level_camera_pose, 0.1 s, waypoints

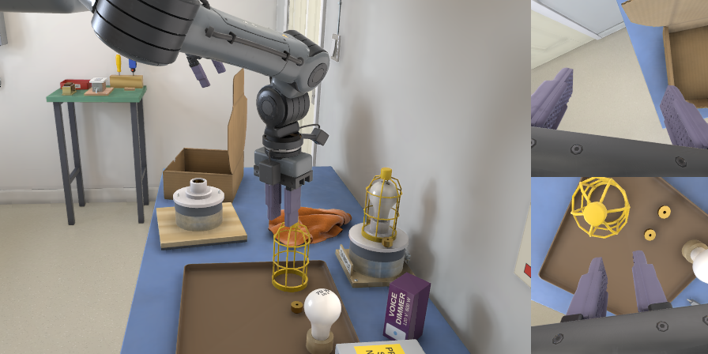R 42 372 804, 4 100 5, 76 0 -65, 30. L -160 241 1553, 42 90 13, -39 31 -87, 94. Base. Camera 549, 1 35 94, 100 -3 0
R511593451504600505576500435030 L460560638542590513461531413094 B500500500

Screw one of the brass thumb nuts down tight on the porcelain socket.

R516600443501600501578500437030
